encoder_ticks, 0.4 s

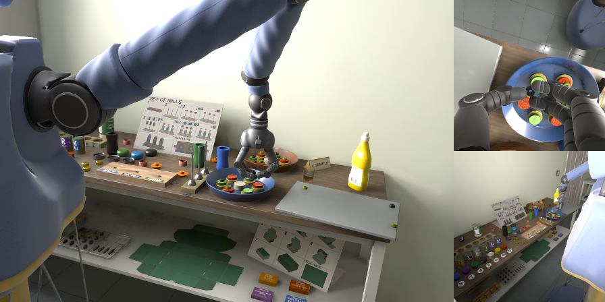R joints 5 125 -30 127 -52 14 31, 428 -655 80, 0 -1 -100, 1 100 -1, 5, tips 0 -16 158, 15 13 160, -15 10 159. Torso joints 549. Base. Camera -792 -680 577, 94 10 -32, 12 -99 5
2106,3465,1708,3488,1460,2208,2402,5,0,-16,158,15,13,160,-15,10,159,549,0,0,2048

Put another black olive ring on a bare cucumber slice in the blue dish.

2077,3447,1752,3503,1450,2193,2437,3,0,-15,158,15,11,159,-15,9,159,549,0,0,2048
